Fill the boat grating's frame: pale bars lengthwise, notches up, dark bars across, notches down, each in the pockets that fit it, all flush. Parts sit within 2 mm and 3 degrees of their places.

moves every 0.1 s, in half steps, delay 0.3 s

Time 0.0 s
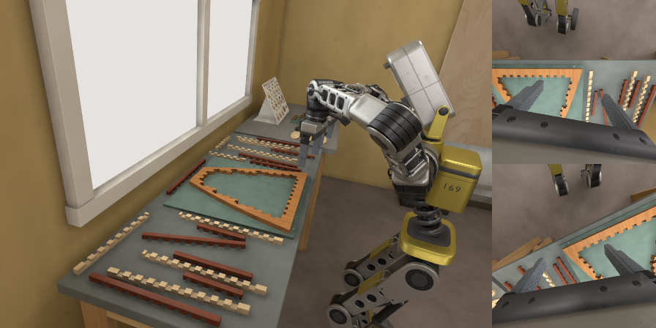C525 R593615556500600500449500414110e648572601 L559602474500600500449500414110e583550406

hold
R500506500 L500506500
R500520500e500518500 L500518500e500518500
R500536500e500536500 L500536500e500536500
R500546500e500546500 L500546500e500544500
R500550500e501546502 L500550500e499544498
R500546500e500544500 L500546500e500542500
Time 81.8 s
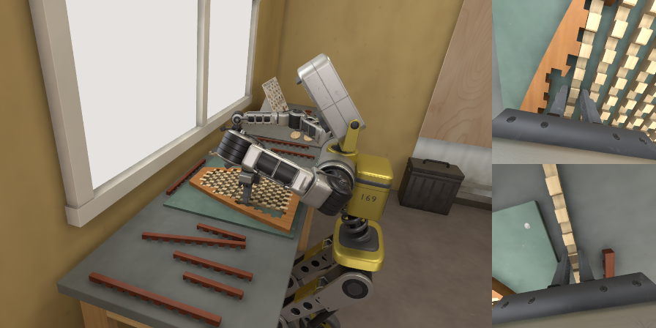C525 R500670618500600500531500595016e571609609 L515666511500600499530501595025e501585446

R522448431e528474511 L457474417503500510500e511480405
R529470410496500502500 L449488405504500512500e515490395
R532488397492500502500 L448496403504500512500e519504390
R532496393492500502500 L447498401504500512500e527514391
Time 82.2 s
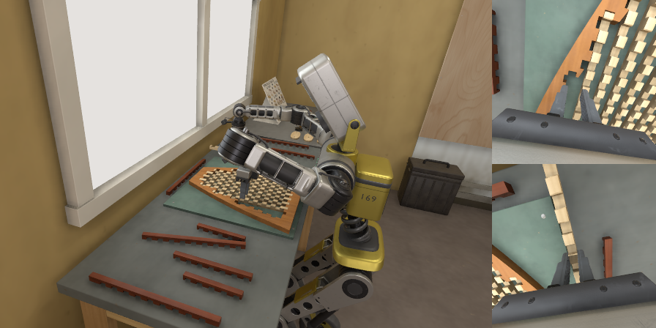C525 R503657610499600499531501595015e575603611 L509657501495600500530501595025e503580432

R532498393493500504500 L447498401504500512500e534520392
R534500392493500504500 L447498401504500512500e542526395
R534502392495500503500 L447500401502500513500e547534401
R534502392495500503500 L447500401502500513500e554540406
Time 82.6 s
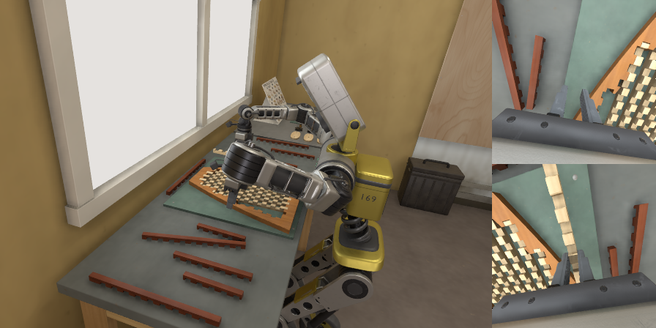C525 R508656590497600496531505595015e579602612 L499656482487599504530500595025e506581414

R532500393493500504500 L447500401502502513500e557554412
R532500393492500502500 L447498401504500512500e560564419
R531500391492500502500 L446500399504500512500
R534502392495498503500 L446500399502500513500
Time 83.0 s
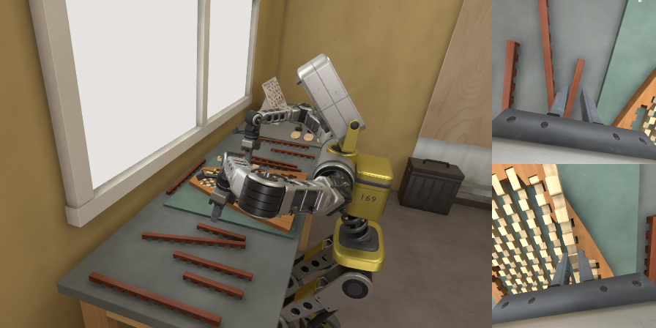C525 R516656567494600492531509595015e579601612 L487656461479597507531500595025e516588391

R535502394495498503500 L447498401502500513500
R533500395493500504500 L447498401504500512500
R532500393493500504500e441486458 L447500401504500513500
R532500393495500503500e436480447 L447500401504500513500
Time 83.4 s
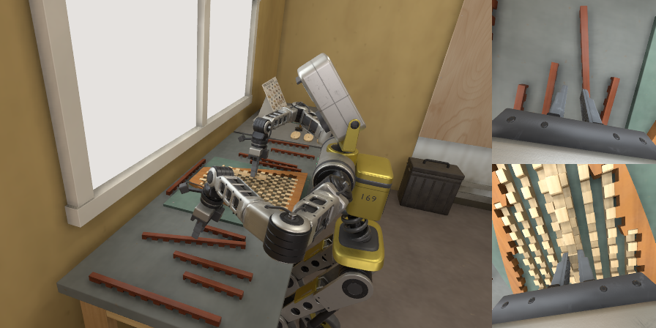C525 R523656540492599487530515594015e568599607 L473656437469595510531500595025e533604373

R533500395495500503500e435484441 L445498402502500513500
R533502395493500504500e436484429 L445500402502500513500
R531504400493500504500e440490427 L450502408504500512500
R529508410495498503500e447496428 L457506417504500512500
